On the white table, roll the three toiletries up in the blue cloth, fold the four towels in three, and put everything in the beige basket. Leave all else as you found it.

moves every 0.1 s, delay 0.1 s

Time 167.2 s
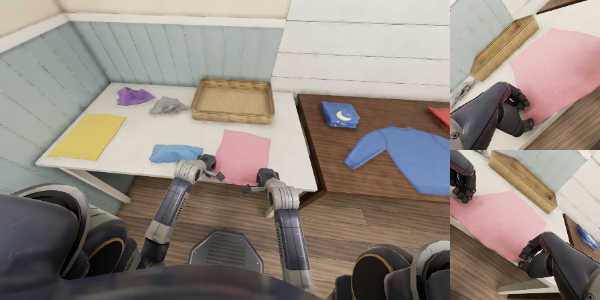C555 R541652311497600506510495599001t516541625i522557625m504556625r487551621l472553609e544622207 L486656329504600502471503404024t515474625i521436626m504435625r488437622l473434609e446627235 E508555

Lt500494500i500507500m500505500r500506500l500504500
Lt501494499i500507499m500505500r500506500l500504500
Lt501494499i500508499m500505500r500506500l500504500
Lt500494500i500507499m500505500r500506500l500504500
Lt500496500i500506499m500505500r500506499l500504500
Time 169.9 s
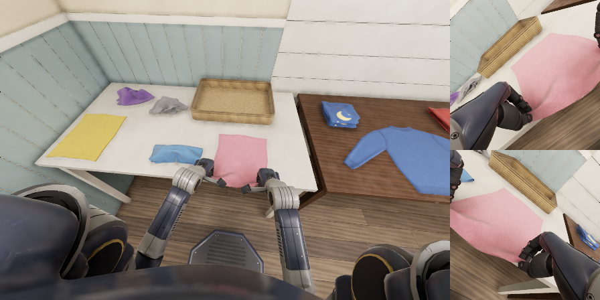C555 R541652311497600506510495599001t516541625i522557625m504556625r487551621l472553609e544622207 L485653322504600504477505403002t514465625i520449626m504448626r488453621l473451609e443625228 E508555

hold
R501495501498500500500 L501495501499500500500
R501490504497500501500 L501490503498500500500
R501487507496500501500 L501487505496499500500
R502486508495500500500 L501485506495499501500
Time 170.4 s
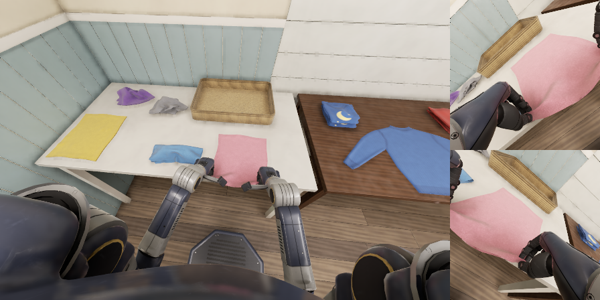C555 R541650312497600503510497599001t516541625i522557625m504556625r487551621l472553609e546624210 L486651323504600502477503403002t514465625i520449626m504448626r488453621l473451609e444625230 E508555

R502486509495500500500 L502485508495500501500
R502488510494500501500 L502488509495500501500
R502490512493500501500 L501490510494499501500
R502490514493500501500 L502491511493499501500
R502491515492499501500 L502492512492500502500
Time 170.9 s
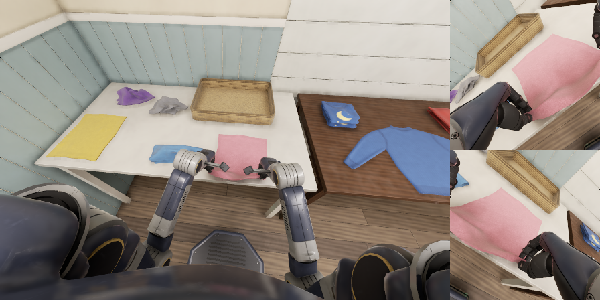C555 R542643317495600492510508599001t515541625i522557625m504556625r487551621l472553609e556628229 L486644327502600492478493403001t514465625i520450626m504448626r488453621l473451609e450628244 E508555

R503492516492499500500 L502493513492501502500
R503493517492500500500 L502495513492500502500
R503495517492500501500 L502497513492500502500
R503499516492500501500 L502498514492500501500
R502502516491500501500 L502501514491500501500
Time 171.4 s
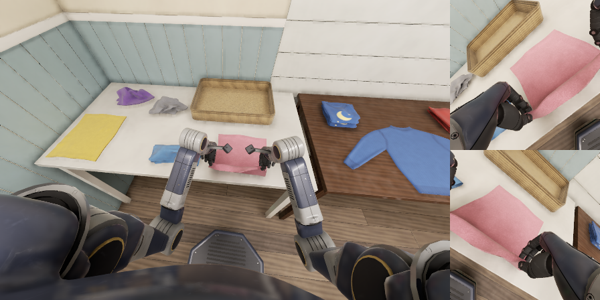C555 R544639327494597475509525596001t515541625i522557625m504556625r487551621l472553609e568623254 L488641334498597475479475406001t514465625i520450626m504448626r488453621l473451609e457626265 E508555

R502504517491500501500 L502504514491500502500
R502506517491500501500 L502505514492500502500
R502507516491500501500 L502506513492500502500
R502508515492501501500 L502508512491500502500
R502509513492500501500 L502508512491500502500
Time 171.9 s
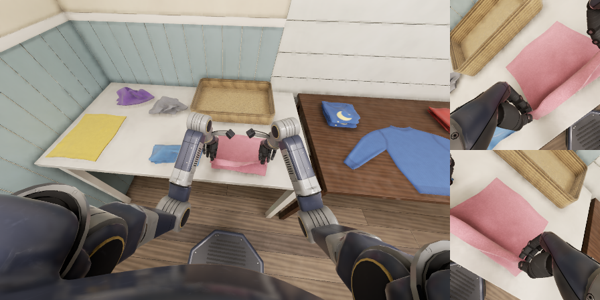C555 R545642335492591459508541591001t515541625i522557625m504556625r487551621l472553609e571618266 L489643341495592460480460411001t514465625i520450626m504448626r488453621l473451609e460622275 E508555

R502510513491500500500 L502508512491500502500
R502511512491500500500 L502510511491500502500
R502512511491500501500 L501512510492500502500
R502513510492500501500 L501511509493500502500
R501512508493500501500 L501510507493500501500
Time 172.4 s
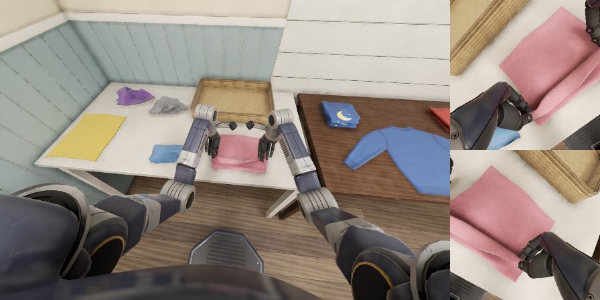C555 R546648341491582444508557582001t515541625i522557625m504556625r487551621l472553609e571611277 L490649347491582444482444420001t514465625i520450625m504449625r488453621l473451609e464616286 E508555

R501509505495500500500 L501508504494500501500
R500506503497500500500 L501506503496500501500
R500503500
hold
hold
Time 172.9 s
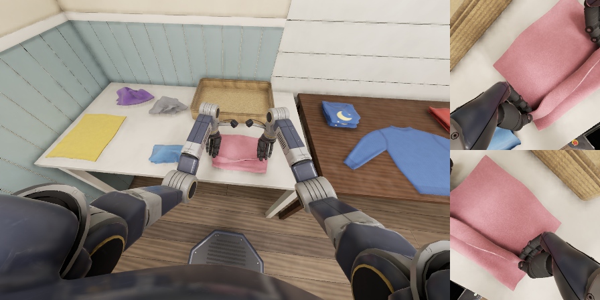C555 R546653344490576436507564576001t515540625i522557625m504556625r487551621l472553609e569607282 L490653350489576436483435426001t514465625i520450625m504449625r488453621l473451609e465612292 E508555

hold
hold
R500499501t501513495i499495498m500498499r500502501l500502500 L499499500t502482494i500507497m500503498r500498501l499498501
R500498503499501499500t500501498i499503500m500505500r500509501l499507501 L499499501t501494497i501496500m500494500r499489502l498492501
Rt500487499i500511500m500513500r500513500l500514501 L499499501t501507499i501484501m500489500r499476502l499481501
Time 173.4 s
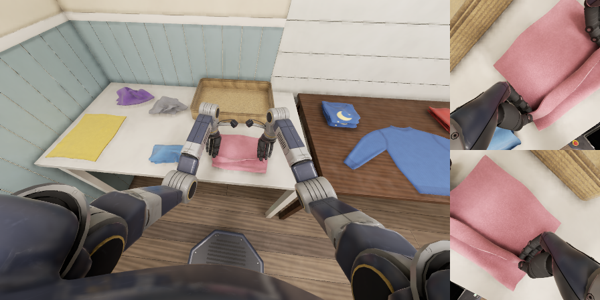C555 R547653345490576436507564576001t515540625i521557625m504556625r487553622l472554609e569607282 L490652350489577437483436425002t514466626i521451625m504448625r488452622l472450610e465612292 E508555

R500498500500500500500t500482500i500514500m500513500r500517500l501513500 Lt501511499i500480500m500485500r500483500l499480500
Rt500483501m500511500r500511500l501512499 Lt500514500i500481499m500487500r501492498l501485499
Rm500505500r500507500l501507499 Lt500508500i500490499m500490500r501495499
Rt500497500l500505500 L500499499t500502500m500495500l501496499
Lr500496500
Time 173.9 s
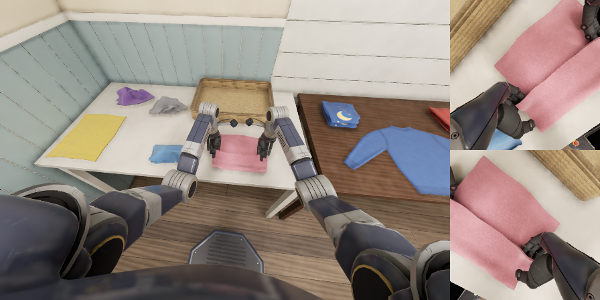C555 R547652345490576436508565576034t515522624i521572625m504571625r487571622l473572609e569606283 L490652351489577437483436425034t515478624i521429625m504429625r488431622l472428609e465611292 E508555

hold
hold
R500496503503500500500m500501501 L501495503503499500500
R500493507506500500500e505498500 L501492508506499499500
R501490510508500499500 L502490512508499498500
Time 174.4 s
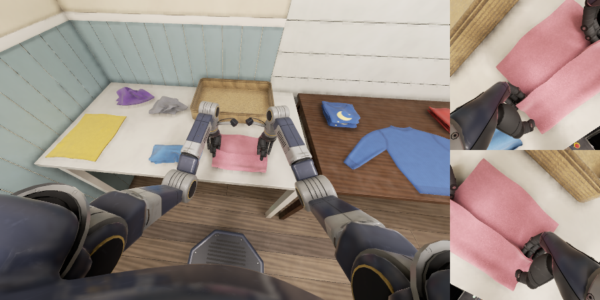C555 R547651347490578438508562578035t515522624i521572625m504572625r487572622l472574610e569606283 L490651352490578439483438423034t515478624i521429625m504428625r488428622l472426609e465611292 E508555

R502488512510500499500 L502488514509499498500
R501489514511499499500 L502488515510499498500
R501491514511499499500 L502490516511499498500
R502491515512500499500m500499499 L502492516512499498500
R502491515513500499500 L502492516512500498500
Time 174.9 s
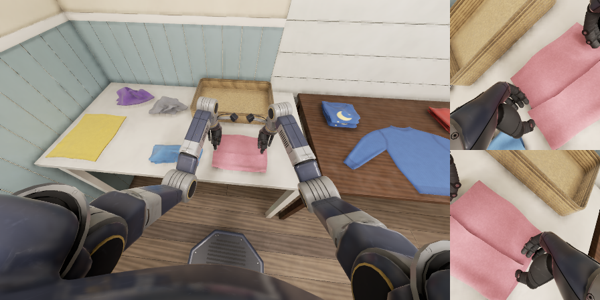C555 R548646356493590457509544590035t515522624i521572625m504572626r487572622l472574610e572607282 L492646363495590457483457412034t515478624i521429625m504428625r488428622l472426609e465612292 E508555

R502492515513500499500 L502492516512500498500
R502493514512500499500 L502493517512500497500
R502494514511500499500 L502494516512500497500
R502495513510500499500 L501496514511500498500
R501497510508500500500 L501497510508500499500
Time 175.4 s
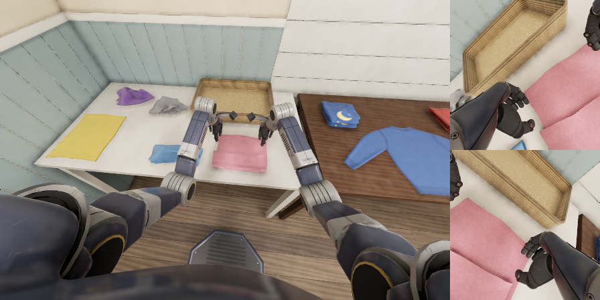C555 R549643365495597476509524597034t515522624i521572625m504571625r487572622l472574610e572608280 L493643372499597476481476405034t515478624i521429625m504428625r488428622l472426609e464613291 E508555

R501498507506500500500 L501497507505500499500
L500498503503500499500
R500499499501500500500
L500500499
hold
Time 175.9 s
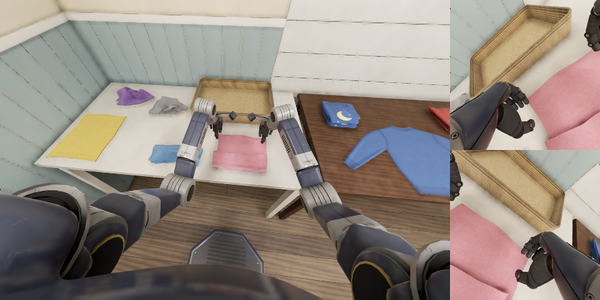C555 R550642368495598483509517598034t515522624i521572625m504571625r487572622l472574610e572609278 L494642375500598483481483403034t515478624i521429625m504428625r488428622l472426609e464614290 E508555

R500500500501500500500 L500500500
R499504504504500500500 L501504504503500500500
R499509508507500499500 L502509508507500499500
R499514509510500499500 L503515510510500498500
R499517508511499499500 L503518510511500498500
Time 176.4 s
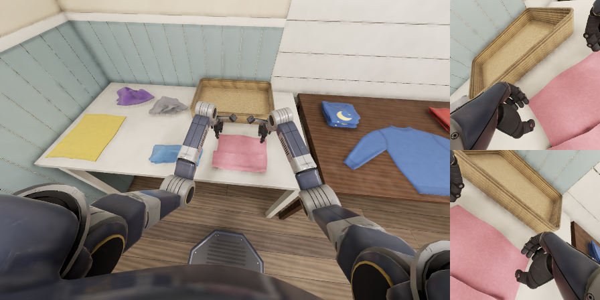C555 R550645371496599491509510599034t515522624i521572625m504571625r487572622l472574610e572610277 L495645378501599489480490402034t515478624i521429625m504428625r488428622l472426609e463614289 E508555

R499518504509499499500 L502519505509500499500
R499517500506500500500 L500517501506500499500
R500514499503500500500 L499514499
R500511499 L499511499
R500506499 L500505499
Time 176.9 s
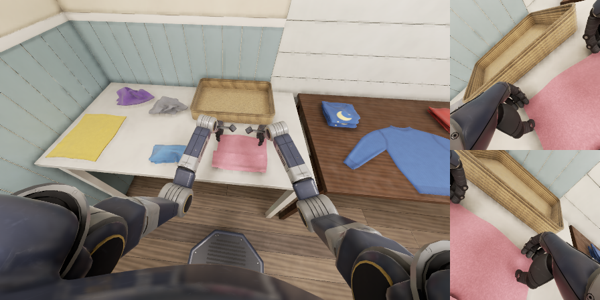C555 R550655373497600502508498600034t515522624i521572625m504571625r487572622l472574610e571615271 L495655381503600501480501402034t515478624i521429625m504428625r488428622l472426609e462618283 E508555

hold
hold
hold
L500500499
R500500499 L500501499501501500500
R500501499 L500503499
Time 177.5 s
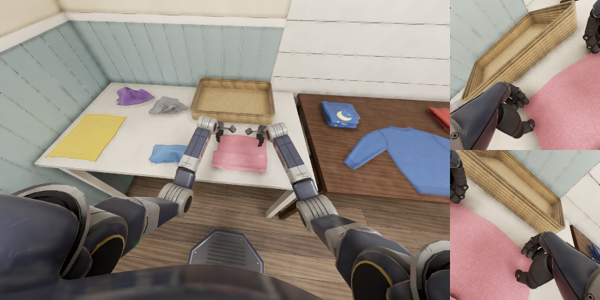C555 R550656373497600502508498600034t515522624i521572625m504571625r487572622l472574610e571615271 L496656381503600501480501402034t515478624i521429625m504428625r488428622l472426609e462618283 E508555

R500503499 L499504499500500499500
R499503499 L499505499
R499503499
R500504499
Ri500499501m500501501 L500505499
hold
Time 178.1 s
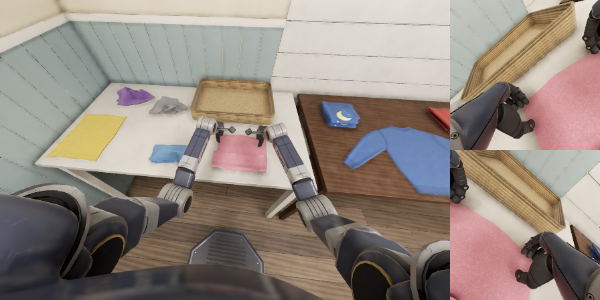C555 R550656374497600503508498600034t515522624i521572625m504571625r487572622l472574610e571615271 L496657382504600501480502402034t515478624i521429625m504429625r488428622l472426609e462618283 E508555

hold
Li499500500
Rt500504500i500493499m500496500r500495500l500496500 Lt500495500i500504500m500504500r500504500l500505500
R500505499m500495500 Lr500505500l500506500
R500506499499500500500t500505500i500493499m500495500r500494500l500496500 L499506499i500505500m500505500r500505500
Rt500505500i500495500m500495500r500494500l500494500 Lt500494500i500505500m500504500r500505500l500505500
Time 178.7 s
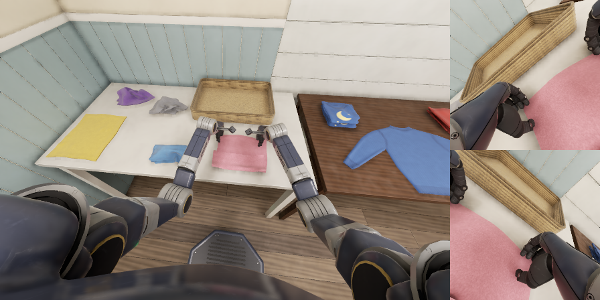C555 R550656374497600503508498600028t515523624i521565625m504567625r487567622l472570610e571615272 L496657382504600501480502402030t515476625i521432625m504432625r488432622l472431609e462618284 E508555

R500505499i500496500m500495500r500494500 Lt500499500i500505500m500504500r500505500l500505500
Rt500505500i500496500m500495500r500494500l500494500 Li500505500m500504500r500505500l500505500
R500504499t500506500i500495500m500496500r500494500l500494500 L500505499i500505500m500504500r500505500l500505500
Rt500506500i500495500m500496500r500494500l501494500 Li500506500m500504501r500505500l500504500
Rt500507499i500495500m500496500r500494500l501493500 Li500506500m500504501r500505500l500504500
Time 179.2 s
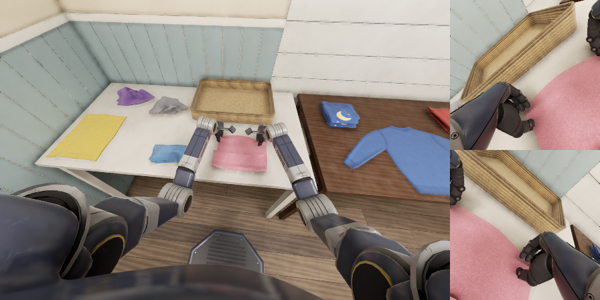C555 R550656374497600502508498600016t515528625i521558626m504560625r487557622l472560610e571615272 L496656382504600501480502402023t515477625i521440626m504439625r488441622l472439609e462618284 E508555

R500505498t500507500i500494500m500496501r500494500l500493499 Li500506500m500505500r500505500l500504500
Rt500507500i500494500m500496501r500494500l500494499 Li500507500m500506500r500505500l500504500
Rt500506499i500494499m500495500r500494499l500494500 Li500507500m500506500r500505500l500505500
Rt500508500i500493499m500495500l500495500 Li500508499m500505500r500506500l500505500
Rt500504500m500495500 Li500507498m500506500r500506500l500505500
